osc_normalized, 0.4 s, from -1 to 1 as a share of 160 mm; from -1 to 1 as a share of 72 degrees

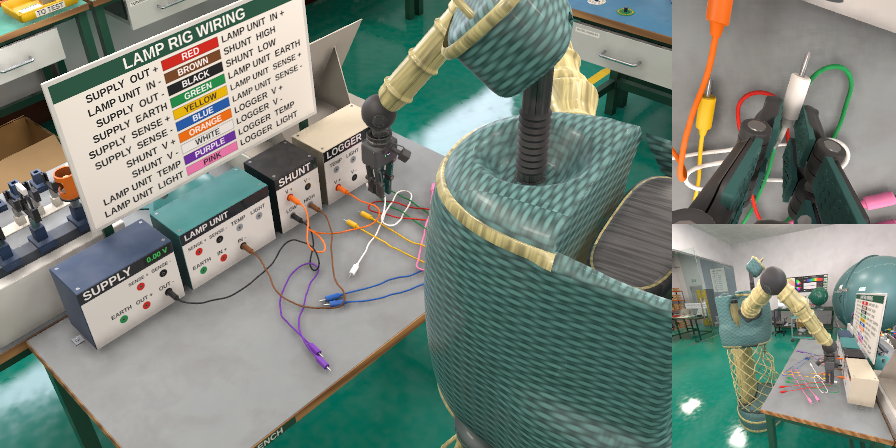R 654 -483 833, 6 -2 -100, -20 -98 0, 13. Base. Camera -321 911 2064, 50 -61 -62, -81 -58 -8

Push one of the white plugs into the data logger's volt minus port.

[0.134, -0.022, 0.000, 0.003, 0.006, -0.009, 1.00, 0.000, 0.000, 0.000]
